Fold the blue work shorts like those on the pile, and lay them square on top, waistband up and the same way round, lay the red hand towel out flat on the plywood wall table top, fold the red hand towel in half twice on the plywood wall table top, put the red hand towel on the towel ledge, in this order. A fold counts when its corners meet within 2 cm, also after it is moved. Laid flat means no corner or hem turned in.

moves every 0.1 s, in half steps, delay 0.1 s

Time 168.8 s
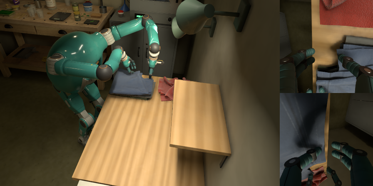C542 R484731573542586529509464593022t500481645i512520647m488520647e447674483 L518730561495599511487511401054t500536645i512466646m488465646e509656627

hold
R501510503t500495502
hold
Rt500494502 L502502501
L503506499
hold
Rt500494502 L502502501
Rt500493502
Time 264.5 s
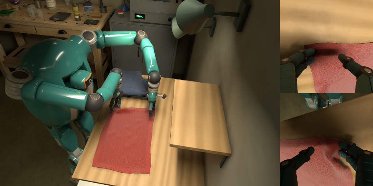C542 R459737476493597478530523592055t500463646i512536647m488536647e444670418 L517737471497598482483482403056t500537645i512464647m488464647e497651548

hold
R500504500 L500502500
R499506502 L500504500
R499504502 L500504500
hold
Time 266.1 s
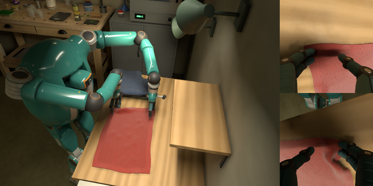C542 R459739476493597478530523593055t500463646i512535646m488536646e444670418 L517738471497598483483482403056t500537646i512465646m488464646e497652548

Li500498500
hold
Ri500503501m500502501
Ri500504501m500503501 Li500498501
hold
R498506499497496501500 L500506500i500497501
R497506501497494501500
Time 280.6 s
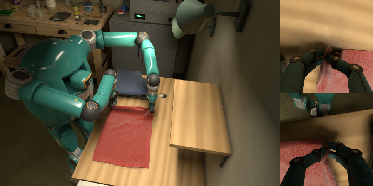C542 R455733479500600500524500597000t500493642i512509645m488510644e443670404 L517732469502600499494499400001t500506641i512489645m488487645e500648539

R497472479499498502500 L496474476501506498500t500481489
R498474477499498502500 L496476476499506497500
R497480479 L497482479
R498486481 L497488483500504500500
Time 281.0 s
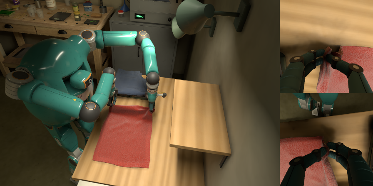C542 R455727474499600500522500598000t500493642i512509645m488510645e443668401 L516726465503600499491499400001t500507641i512489645m488488645e500646537

R500494491500498500500 L498494490
hold
hold
hold
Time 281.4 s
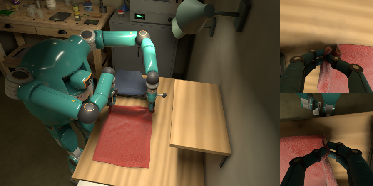C542 R455725472499600500521500598000t500493642i512509645m488510645e442667398 L516724463504600499489499401001t500507641i512489645m488488645e500645535

R500500500
hold
L500504500
hold
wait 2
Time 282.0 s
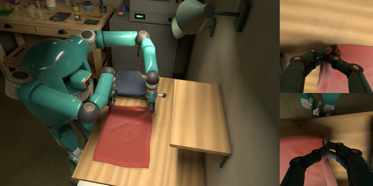C542 R455725472499600500521500598000t500493642i512509645m488510645e442667398 L516725463503600499489499401001t500506641i512489645m488488645e500645535

hold
R498494490 L497494492501500498500
R497486479502500501500 L496486480
R496478467504498500500 L496478467502500496500
R495472460504496500500 L496474458504502495500e503482457
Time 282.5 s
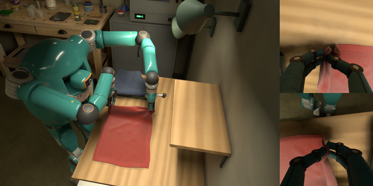C542 R454723469499600501521499598000t500493642i512509645m488510645e442666396 L516722460505600500489500401001t500506641i512489645m488488645e501645533

R495470455503496499500 L495470455504502495500
R495470455503498499500 L492470456504502495500
R494470457504498500500 L494472457504502495500
R496470456506496501500 L494472457504500495500
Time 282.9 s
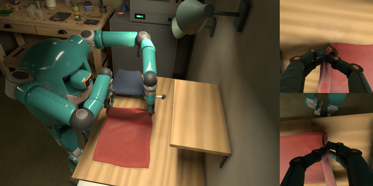C542 R453716459500600504519496598000t500493642i512509645m488510645e439663385 L514716450509600503488504401001t500506641i512489645m488488645e501641523

R495472454507496499500 L495470455506500496500
R495472455507498499500 L495472455506502496500
R495472455507498499500 L495472455507502494500
R496474456507496499500 L496472458507502494500
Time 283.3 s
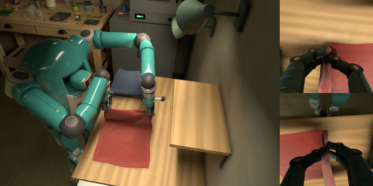C542 R452709448501599510516490598000t500493642i512509645m488510645e431660371 L513708440513599508487510401001t500506641i512489645m488488645e499638509

R497478463 L497478465506502496500
R497484474503498499500 L497484474t500481489
R498492486i500482491m500481491 L499492488
R500498496502500501500 L500498496m500520490
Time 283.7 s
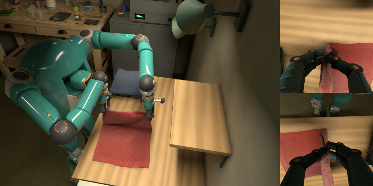C542 R451705442502599513514487598000t500493642i512509645m488510645e426658365 L512705434514598511486513402001t500506641i512489645m488487645e498636502

hold
hold
hold
hold
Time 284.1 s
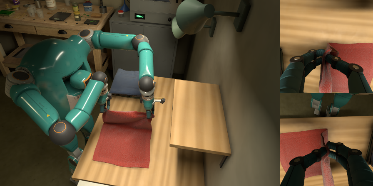C542 R452705442501599514514486598000t500493642i512509645m488510645e426658365 L512705434514598511486513402001t500506641i512489645m488488645e498636502

L502500501
L502498501
hold
hold
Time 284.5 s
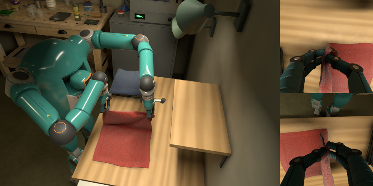C542 R452705442501599514514486598000t500493642i512509645m488510645e426658365 L513705434514598511486513402001t500506641i512489645m488488645e498636502

hold
hold
R501500503
L501500503 B500499501
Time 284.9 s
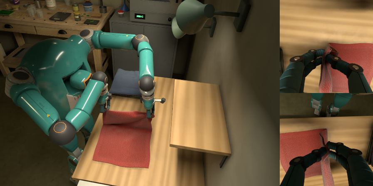C542 R452705442501599514514486598000t500493642i512509645m488510645e426658365 L512704434514598511486513402001t500506641i512489645m488488645e498636502

R502500505 L502500505 B501497501
R501500507 L502500505 B501496501
R501500507 L502502505 B501495501
R502500510500502500500 L501502507 B501494502
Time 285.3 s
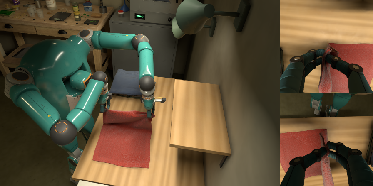C542 R452705443501599514514486598000t500493642i512509645m488510645e427658365 L513704434514598511487513402001t500506641i512489645m488488645e497636502

R503500512 L501500512 B502493503
R504500515 L501500512503502499500 B502492503
R504500515 L503500512 B502491503
R503500517501502498500 L504500515500502500500 B503490503
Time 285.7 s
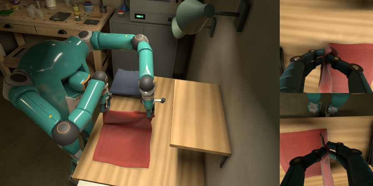C542 R452705443501599514514486598000t500493642i512509645m488510645e429658364 L513705434515598512487514402001t500506641i512489645m488488645e497636502

R504500520 L503500517 B503489503
R506500520500502500500 L504500515 B503488504
R504500520 L505500518500502500500 B503487504
R503500521500502500500 L504500520 B503487504
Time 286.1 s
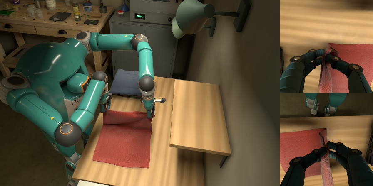C542 R452705443502599514514486598000t500493642i512509645m488510645e433658363 L513705434515598511487513402001t500506641i512489645m488488645e496635502

R504500524 L503500521 B503486505
R505500527 L503500521500502500500 B504485505
R506500525500502500500 L503500521 B504485505
R506500525 L505500522502502501500 B504485505
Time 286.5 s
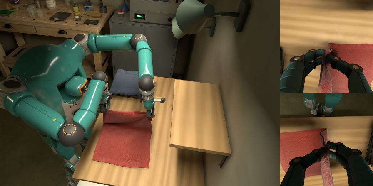C542 R452705443502599514514486598000t500493642i512509645m488510645e436658362 L513705434515598511487513402001t500506641i512489645m488488645e495635502

R505500527500502500500 L505500522 B504484505
R507500528 L504500524500502500500 B504484505
R507500528501502498500 L505500522 B504484506
R507500528 L507500523500502500500 B504484506
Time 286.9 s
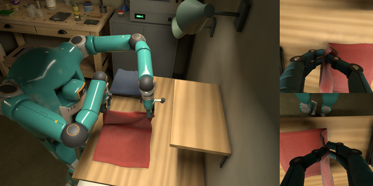C542 R452705443502599513514486598000t500493642i512509645m488510645e438658362 L513705434515598511487513402001t500506641i512489645m488488645e493635501

R504500529500502500500 L504500524 B504484505
R504500529 L506500525500502500500 B504484505
R505500527500502500500 L505500522 B504484505
R505500527500502500500 L505500522500502500500 B504484505
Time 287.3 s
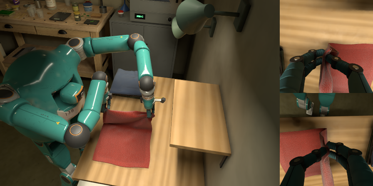C542 R452705443502599513514486598000t500493642i512509645m488510645e441658362 L513705434515598511487513402001t500506641i512489645m488488645e491634501

R505500527500502500500 L505500522 B503484505
R506500525500502500500 L505500522500502500500 B503485505
R504500524500502500500 L503500521 B504486505
R506500525 L505498522500502500500 B504486505
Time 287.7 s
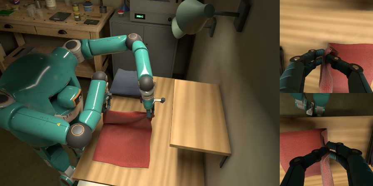C542 R452705443502599513514487598000t500493642i512509645m488510645e442658361 L513705434515598511487513402001t500506641i512489645m488488645e488634501

R506500525501502498500 L506500520 B503486505
R505500522 L503500517500502500500 B503487504
R501500521500502500500 L501498516 B503488504
R504500520 L503500517502502501500e497492512 B503489504
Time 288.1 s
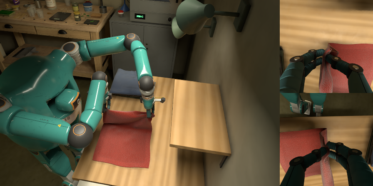C542 R452705443502599514514486598000t500493642i512509645m488510645e444657361 L513704434515598511487513402001t500506641i512489645m488488645e486634500

R505500518 L505502518e497492512 B503490503
R504500515 L504500515 B502490503
R502500514500502500500 L501498512 B502491503
R500500513 L500498509500502500500 B502493502
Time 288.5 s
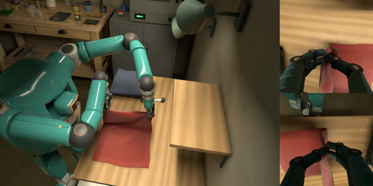C542 R452705443502599513513487598000t500493642i512509645m488510645e445657361 L513705435514598512488514402001t500506641i512489645m488488645e484633499

R503500512 L503500508 B501494502
R505500509 L505502509 B501495502
R501498507 L501500507 B501496502
R500498504 L500500504 B501497501
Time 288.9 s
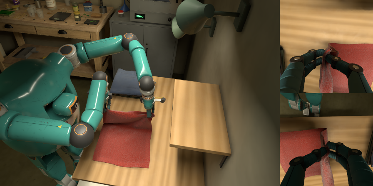C542 R452705443502599513513487598000t500493642i512509645m488510645e445657361 L513705435514598512487514402001t500506641i512489645m488488645e482633499

R501500503 L501500503 B501498500
R501502503
hold
hold
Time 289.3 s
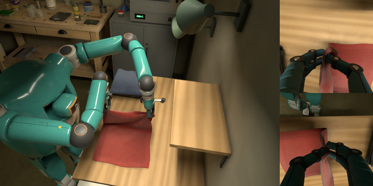C542 R452705443501599513513487598000t500493642i512509645m488510645e445657361 L513705434514598512487514402001t500506641i512489645m488488645e482633498

hold
hold
hold
hold
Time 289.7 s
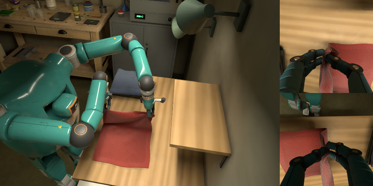C542 R452705443502599513513487598000t500493642i512509645m488510645e445657361 L513705434514598512487514402001t500506641i512489645m488488645e482632498

hold
hold
hold
hold
R499506493503500499500 L499506493
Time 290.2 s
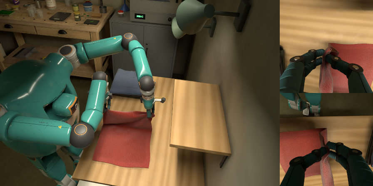C542 R452705443501599513513487598000t500493642i512509645m488510645e445657361 L513705434514598512487514402001t500506641i512489645m488488645e482632498

R497514483 L498514486503500499500
R496522471504500500500 L496522476507500499500
R497526465507500499500 L495526469507498499500
R495530460508500497500 L495530464507498499500
